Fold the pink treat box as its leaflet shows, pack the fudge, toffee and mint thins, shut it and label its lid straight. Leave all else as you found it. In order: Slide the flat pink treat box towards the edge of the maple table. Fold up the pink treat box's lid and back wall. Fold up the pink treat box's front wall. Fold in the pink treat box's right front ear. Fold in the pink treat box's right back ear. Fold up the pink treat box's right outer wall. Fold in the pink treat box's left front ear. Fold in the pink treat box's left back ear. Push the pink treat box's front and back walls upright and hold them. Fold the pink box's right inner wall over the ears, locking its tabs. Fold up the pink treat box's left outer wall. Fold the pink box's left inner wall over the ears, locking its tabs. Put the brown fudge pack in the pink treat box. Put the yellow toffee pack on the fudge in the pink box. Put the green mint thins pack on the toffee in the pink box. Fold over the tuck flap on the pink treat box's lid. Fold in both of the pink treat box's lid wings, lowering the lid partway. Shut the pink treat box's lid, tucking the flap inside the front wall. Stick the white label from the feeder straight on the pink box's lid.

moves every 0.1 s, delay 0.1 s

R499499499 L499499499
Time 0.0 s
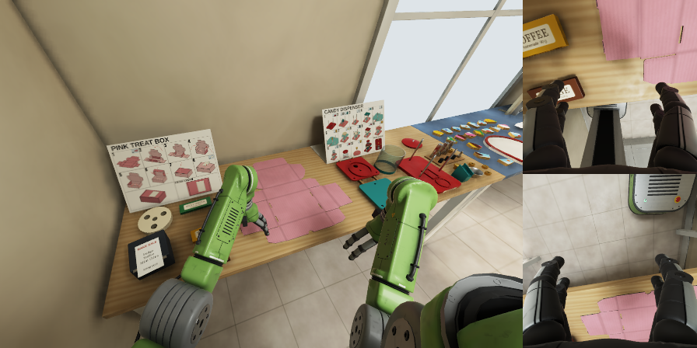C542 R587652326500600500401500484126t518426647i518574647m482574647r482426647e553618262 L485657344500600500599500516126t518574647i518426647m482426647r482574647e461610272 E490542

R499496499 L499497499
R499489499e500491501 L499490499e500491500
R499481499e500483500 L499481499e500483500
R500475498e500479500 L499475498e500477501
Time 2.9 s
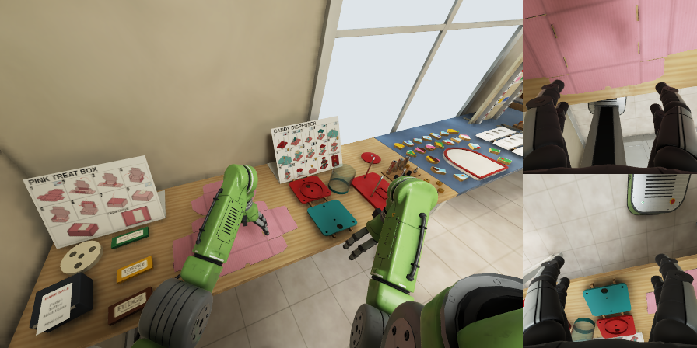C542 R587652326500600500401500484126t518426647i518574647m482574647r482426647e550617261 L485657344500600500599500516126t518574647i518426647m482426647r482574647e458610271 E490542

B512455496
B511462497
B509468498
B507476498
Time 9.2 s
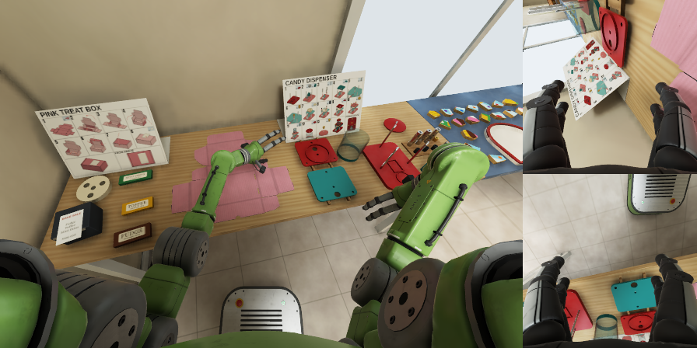C555 R602648312500600500400500501126t518426647i518574647m482574647r482426647e558613255 L509657389569540560450587500126t518574647i518426647m482426647r482574647e455618276 E500555

L474508478504529526500
L468509477503529525500
L462509476503528524500
L457507476502527523500
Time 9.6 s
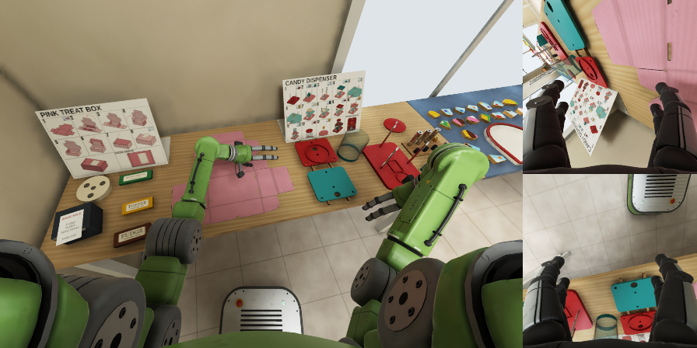C555 R602648312500600500400500501126t518426647i518574647m482574647r482426647e558613255 L498662379570563534428563530126t518574647i518426647m482426647r482574647e451614281 E500555

L454506476500525522500
L451504476499524521500
L449502476498524519500
L448499477497523518500
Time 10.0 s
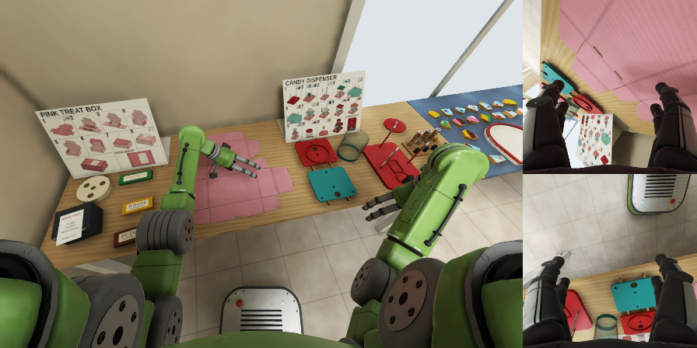C555 R602648312500600500400500501126t518426647i518574647m482574647r482426647e558613255 L478666369555582512428540557126t518574647i518426647m482426647r482574647e448610284 E500555

L448498478496521517500e492493509
L449496480496519516500
L452494481495518515500
L455492482495517513500
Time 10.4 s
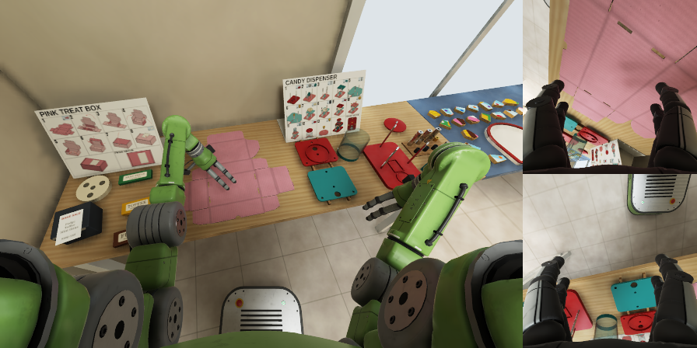C555 R602647312500600500400500501126t518426647i518574647m482574647r482426647e558613255 L456665360536593494439528575126t518574647i518426647m482426647r482574647e444606286 E500555

L457491483495515512500
L461490485495513510500e494495505
L466490487495512509500e495497504
L471491489496510508500
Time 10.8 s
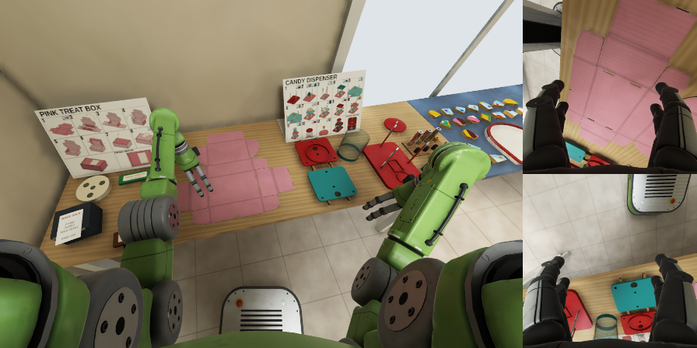C555 R602647312500600500400500501126t518426647i518574647m482574647r482426647e558613255 L438662353518597482452525584126t518574647i518426647m482426647r482574647e441602288 E500555

L476492490496508507500
L480493492497506505500
L485494494498505504500
L490496495
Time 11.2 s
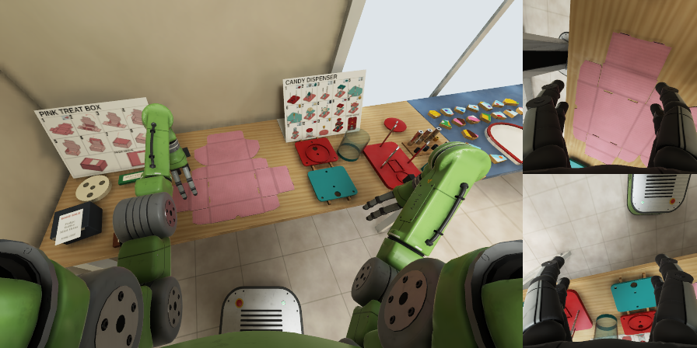C555 R602647312500600500400500501126t518426647i518574647m482574647r482426647e558613255 L428659349508597476459525588126t518574647i518426647m482426647r482574647e439601289 E500555

L495497497499502501500
hold
hold
L501500499
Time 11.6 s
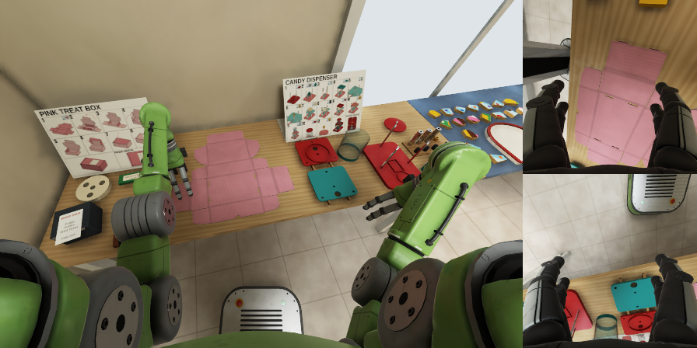C555 R602647312500600500400500501126t518426647i518574647m482574647r482426647e559613255 L426658348505597474461526588126t518574647i518426647m482426647r482574647e439600289 E500555

hold
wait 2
L500499498
hold
hold
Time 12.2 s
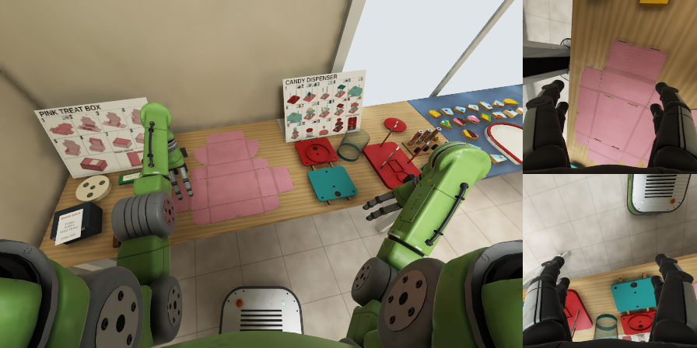C555 R602647312500600500400500501126t518426647i518574647m482574647r482426647e558613255 L426658348505597474461526588126t518574647i518426647m482426647r482574647e439600289 E500555

hold
R500500499
R500501499500498499500
R501502498499496498500
R502505497498492497500
R504507497497489496500
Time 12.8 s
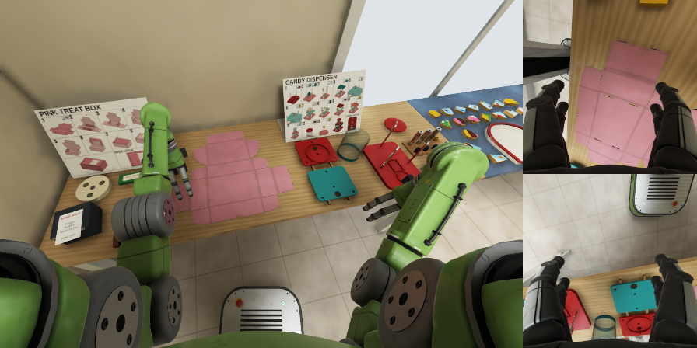C555 R603648312502600499400502497126t518426647i518574647m482574647r482426647e558613255 L426658348505597474461526588126t518574647i518426647m482426647r482574647e439600289 E500555

R505509498496485494500
R506510499495482493500
R507512499493478491500
R508512499492475490500
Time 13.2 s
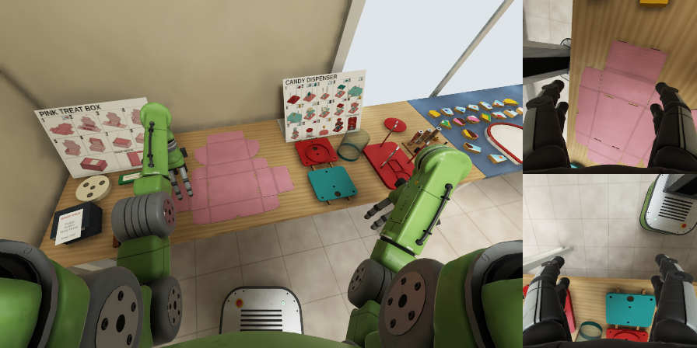C555 R605652311512599494404510473126t518426647i518574647m482574647r482426647e557615255 L426658348505597474461526588126t518574647i518426647m482426647r482574647e439600289 E500555

R509513500491471489500
R510513502490468488500
R510512506488465487500
R510510509487463486500
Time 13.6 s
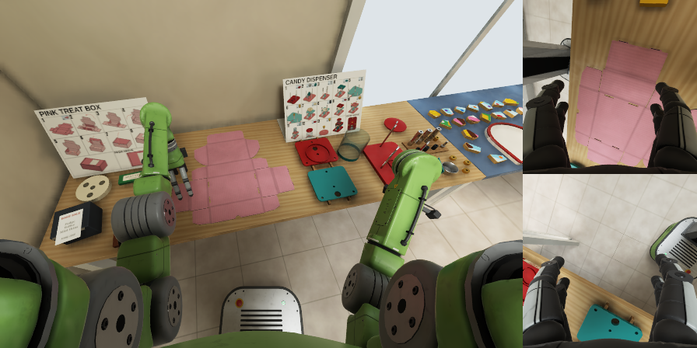C555 R611658313534593489433516428126t518426647i518574647m482574647r482426647e554620253 L426658348505597474461526588126t518574647i518426647m482426647r482574647e439600289 E500555

R510509513485460484500
R508507517483457483500
R505506522481455481500
R501503527480453479500
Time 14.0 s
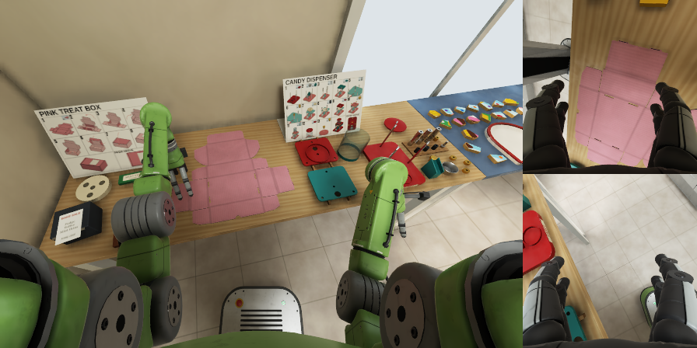C555 R615661319557582495483506402126t518426647i518574647m482574647r482426647e552623251 L426658348505597474461526588126t518574647i518426647m482426647r482574647e439600289 E500555

R495500532479451477500
R488498536478450475500
R479496539477450472500
R469495542476449469500
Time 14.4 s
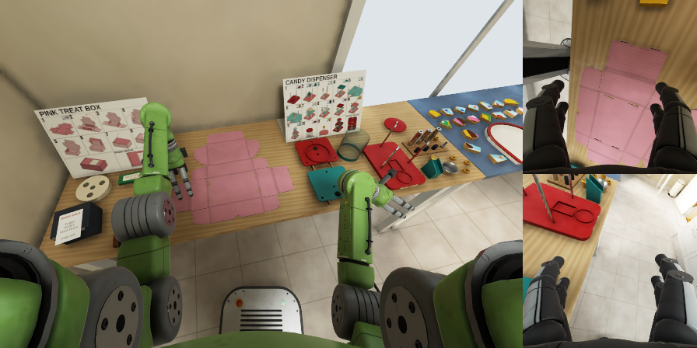C555 R612660334577560521547468418126t518426647i518574647m482574647r482426647e549627246 L426658348505597474461526588126t518574647i518426647m482426647r482574647e439600289 E500555

R460493543477449465500
R500501500500499500500
R501501499
L500500500
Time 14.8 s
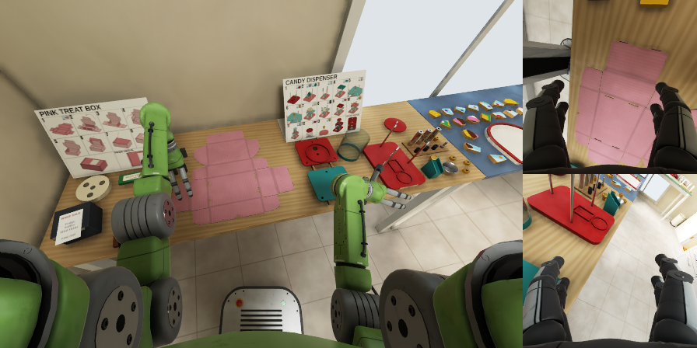C555 R611659337578556527553461425126t518426647i518574647m482574647r482426647e549627245 L426658348505597475461525588126t518574647i518426647m482426647r482574647e439600288 E500555

hold
L500500500
Lt500501499i500499499m500499499r500501499
Lt500508496i500492496m500492496r500508496
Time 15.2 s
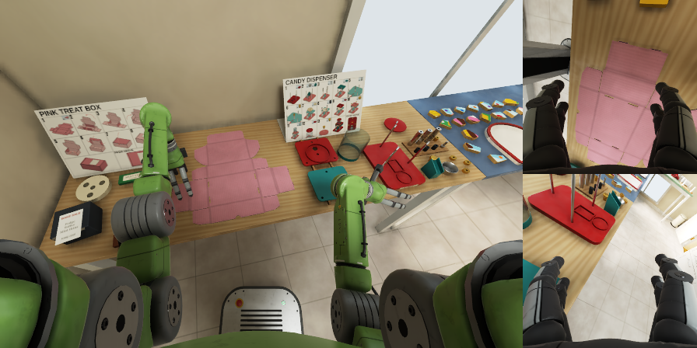C555 R611660338578556527554460426126t518426647i518574647m482574647r482426647e549627244 L426658348505597474461526588126t518574647i518426647m482426647r482574647e439600289 E500555

L501499499t500518489i500482490m500482490r500518490
Lt500523484i500476485m500476485r500524485
Lt500519485i500480486m500480486r500520486
hold
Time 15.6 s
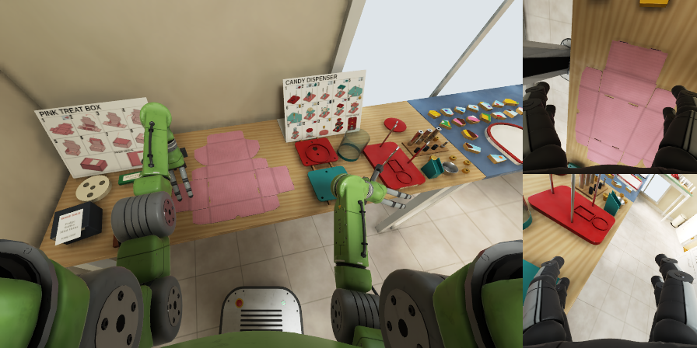C555 R611660338578556527554460426126t518426647i518574647m482574647r482426647e549627245 L426658348505597474461526588126t518595633i518406635m482406635r482594635e439600289 E500555

Lt500503496
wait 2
Rt500499499i500502499m500502499r500498499
Rt500492496i500508496m500508496r500492496
Rt500482489i500518490m500518490r500482490
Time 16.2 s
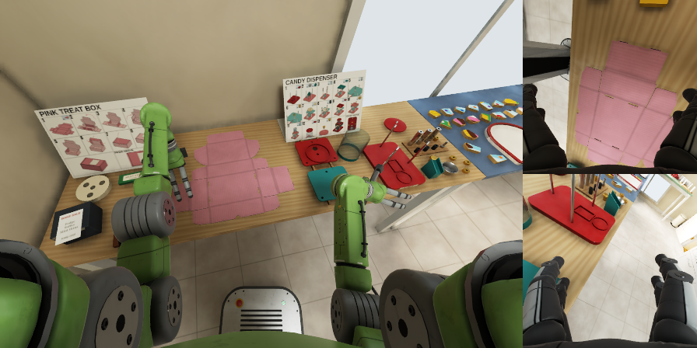C555 R611660338578556527554460426126t518426646i518574647m482574647r482426647e549627244 L426658348505597474461526588126t518600627i518399630m482399630r482601630e439600289 E500555

Rt500477484i500524485m500524485r500476485
Rt500480485i500521486m500521486r500479486
Rt500490491
hold
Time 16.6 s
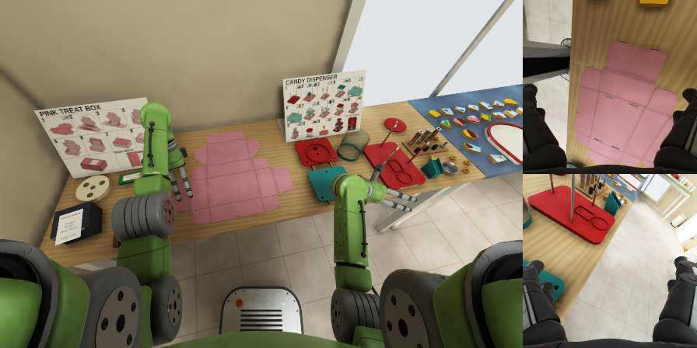C555 R611660338578556527554460426126t518402631i518597633m482597633r482403633e549627244 L426658348505597474461526588126t518600627i518399630m482399630r482601630e439600289 E500555

hold
Rr500500499
hold
R500498502500499498500
R501493509500496495500
